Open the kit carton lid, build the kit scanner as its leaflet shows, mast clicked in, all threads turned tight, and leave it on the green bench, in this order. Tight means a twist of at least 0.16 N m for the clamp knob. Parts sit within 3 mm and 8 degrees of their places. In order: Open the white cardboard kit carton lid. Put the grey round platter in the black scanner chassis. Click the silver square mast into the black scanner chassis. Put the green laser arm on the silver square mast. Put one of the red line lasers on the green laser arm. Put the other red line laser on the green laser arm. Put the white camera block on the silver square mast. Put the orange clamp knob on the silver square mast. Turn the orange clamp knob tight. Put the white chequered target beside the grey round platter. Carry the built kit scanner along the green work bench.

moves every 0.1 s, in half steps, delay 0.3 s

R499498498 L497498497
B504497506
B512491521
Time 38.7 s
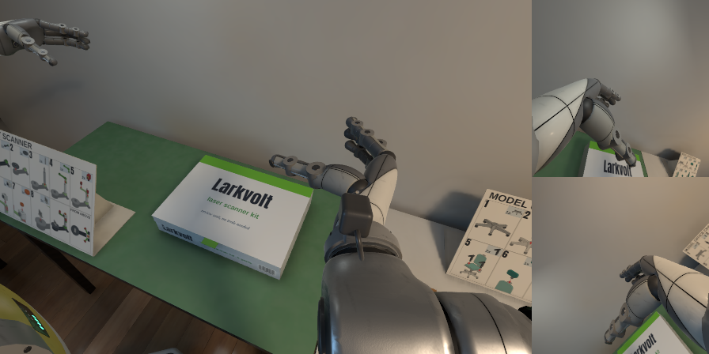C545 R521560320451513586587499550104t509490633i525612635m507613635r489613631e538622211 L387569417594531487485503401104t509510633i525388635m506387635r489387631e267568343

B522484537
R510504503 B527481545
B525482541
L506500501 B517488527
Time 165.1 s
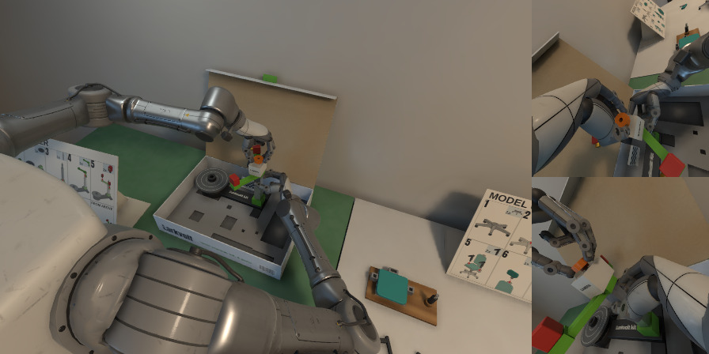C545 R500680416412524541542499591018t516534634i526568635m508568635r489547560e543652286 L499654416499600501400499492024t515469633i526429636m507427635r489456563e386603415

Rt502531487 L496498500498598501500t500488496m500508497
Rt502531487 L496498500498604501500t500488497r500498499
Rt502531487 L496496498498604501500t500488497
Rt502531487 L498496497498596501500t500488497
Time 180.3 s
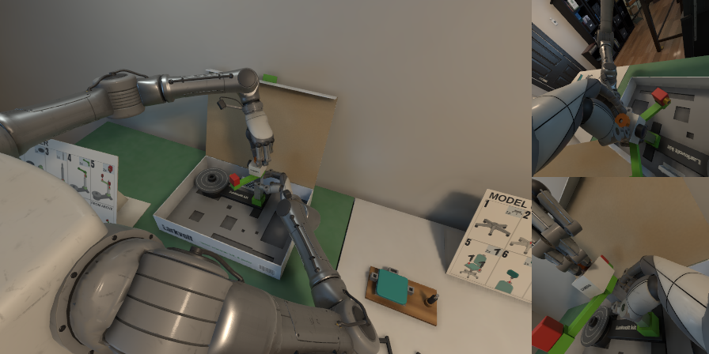C545 R500680416412524541542499591018t516534634i525568635m507568635r489547560e543652286 L499654417501600500469500595024t515469634i525430635m506428635r489456564e415595407

Rt495531487 Lt500499500i500498500m500498500
Rt495531487 L495498496t500499499i500498500
Rt494531487 L495498496501502502500t500500499i500498500m500498500
Rt494531487 Lt499504499i500495500m500495500
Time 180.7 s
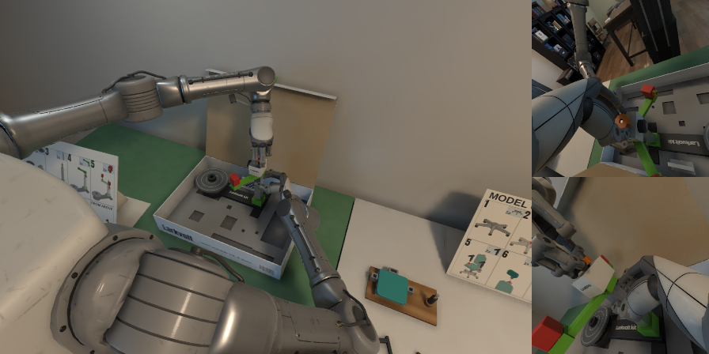C545 R500680416412524541542499591018t516534634i525568635m507568635r489547560e543652286 L500654416501600499491501600028t515472634i525429635m506427635r489457566e425593402

Rt494531487 Lt499506500i500494500m500495500r500500503
Rt494531487 L495496496t499507500r500500504
Rt494531487 Lt499503500r500500504
Rt494531487 L495498499500492500500i500499500e498494501
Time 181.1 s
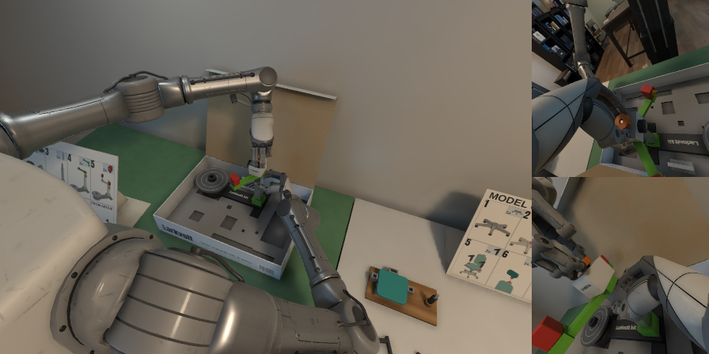C545 R501680416412524541542499591018t516534634i526568635m507568635r489547560e543652286 L500655416500600500492500600037t514476633i525423635m507422635r489457567e426593401

Rt494531487 L495498499500480500500
Rt494531487 L496496500502460499500r500500501
Rt494531487 L495498499502442499500
Rt494531487i499488496 L493500500499428498500
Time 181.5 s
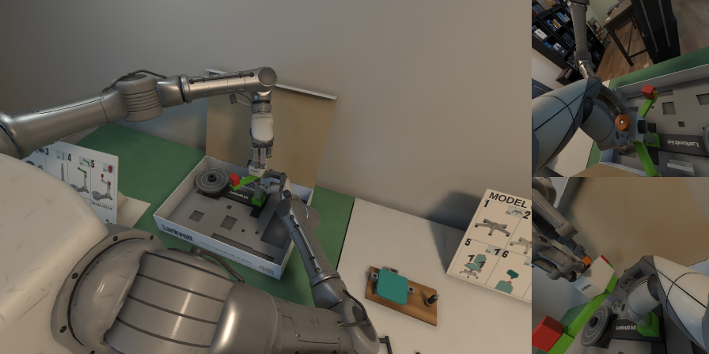C545 R501680416412524541542499591018t516534634i526568635m507568635r489547560e543652286 L500654416500600500485500599042t514479633i525421635m507421635r489457571e423593403

Rt494531487 L495498499498416497500e402512540
Rt494531487 L496498498499410498500
Rt494531486 L495500496501408497500i500499500
Rt494531486 L498500497500414496500t500497500i500502500m500503500
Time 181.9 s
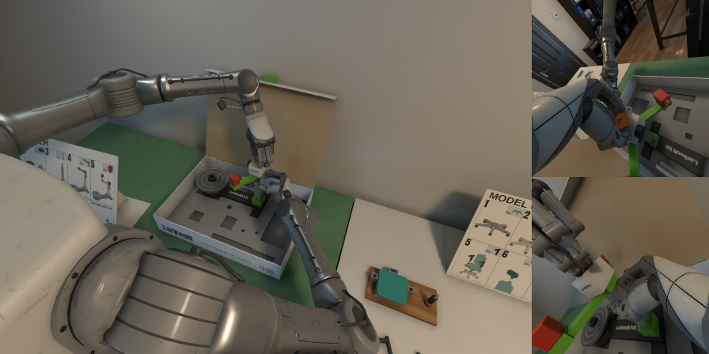C545 R501680416412524541542499591018t516534634i526568635m507568635r489547560e543652286 L500655417499600501438499578042t514479633i525421635m507421635r489457571e404595412

Rt494531487 L499498494500422496500t500496500i500501500m500502500
Rt494530487 L499498494500438496500t501485497i500507499m500507498r500499498
Rt494530487 L500498496500458496500t500499500i500501500m500501500r501500500
Rt494530487 L499500498499476498500t500494499i500503500m500504499r500500499
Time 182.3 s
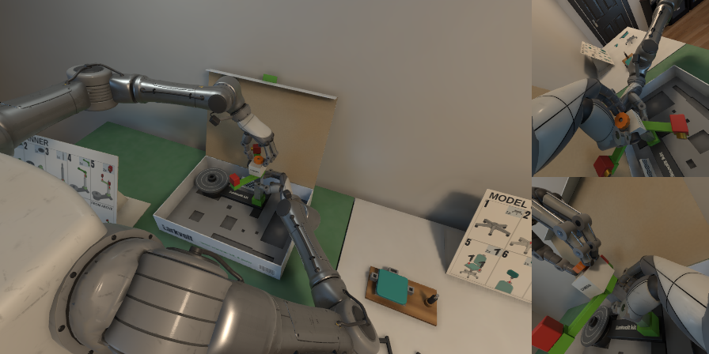C545 R500680416412524541542499591018t516534633i526568635m507568635r489547560e543652286 L499655416499600501403499525038t514477633i525422635m507423635r489457571e389594416

Rt494530487 Lt500489498i499505500m500506499r500500497
Rt494530487 L498500497502498499500t502476493i499512497m500512496
Rt494531487 Lt502472490i499513496m500513495r500500497
Rt494531487 Lt503470489i499513496m499516495r500500497
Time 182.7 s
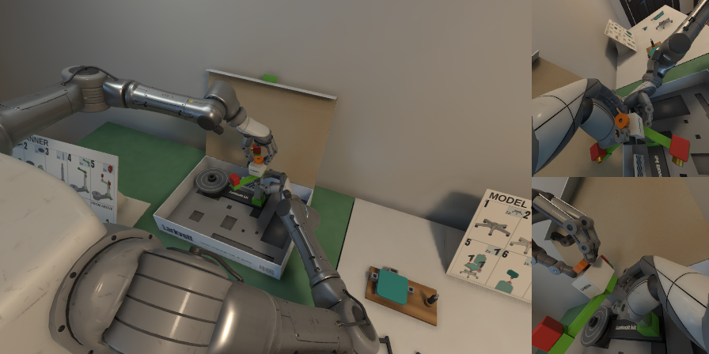C545 R500680416412524541542499591018t516534633i526568635m507568635r489547560e543652286 L500655416500600500400500504027t515470633i525426635m507427634r489456570e387596417

Rt494530487 Lt503470489
Rt494530487 L499498498500508500500t503470489r500499497
Rt494530487 L497498499500522500500t503470489m500516494r500499497e513482502
Rt494530487 L497498499500532500500t503470488r500499497
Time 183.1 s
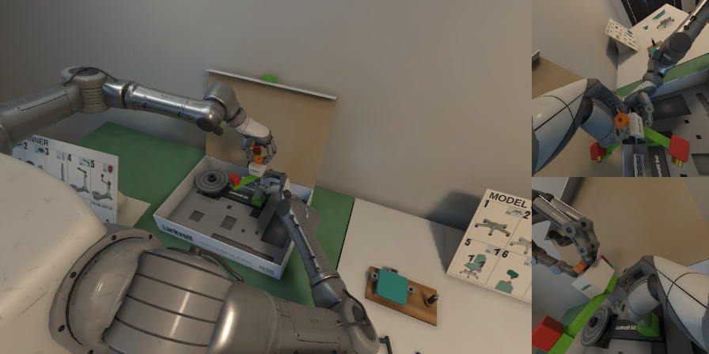C545 R500680416412524541542499591018t516534633i526568635m507568635r489547560e543652286 L500655416500600501400500504023t516469633i525430634m506428634r489456565e386596417

Rt494530487 L499498498500534500500t503470488r500499497
Rt494530487 L499498498500534500500t503470488
Rt494530487 L499498498500534500500t503470488r500499499
Rt494530487 L498498497500534500500t503470488r500499499
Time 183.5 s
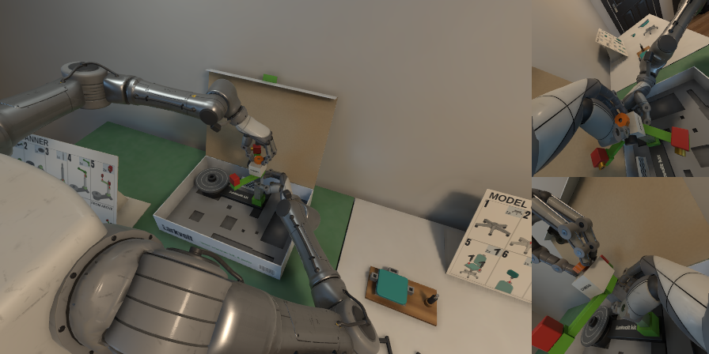C545 R500680416412524541542499591018t516534633i526568635m507568635r489547560e543652286 L500655416500600501403500524023t516468633i526430634m506428635r489455562e388593417

Rt493530487 L498498497500534500500t502470488
Rt493530487 L499500498498534501500t502470488m500516493
Rt493530487 L499498498498534501500t502470488
Rt493530487 L498498497500534500500t502470488
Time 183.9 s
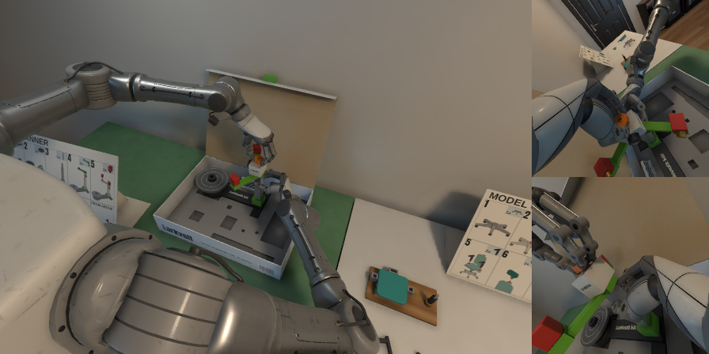C545 R500680416412524541542499591018t516534633i526568635m507568635r489547560e543652286 L499655416501600501412500547023t516468633i525430634m506428635r489454560e392593416

Rt493530487 L500498496500534500500t502470488
Rt493530487 L500498496500534500500t502470488
Rt493530487 L500498496500536500500t502470488e546498484
Rt493530487 L500498496501536502500t502470488
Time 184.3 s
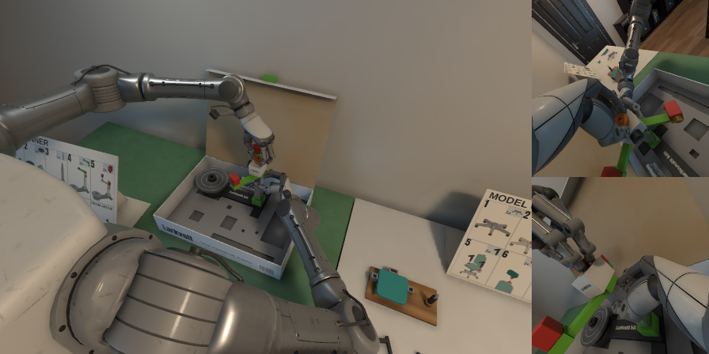C545 R500680416412524541542499591018t516534633i526568635m507568635r489547560e543652286 L499655416501600500426501567023t516468633i526430634m506428635r489454560e398595414

Rt493530487 L500498496501536502500t502470488
Rt493530487 L499498494500526500500t502470488
Rt493530487i497487496 L499498494500514500500t502470488
Rt493531487 Lt502470488
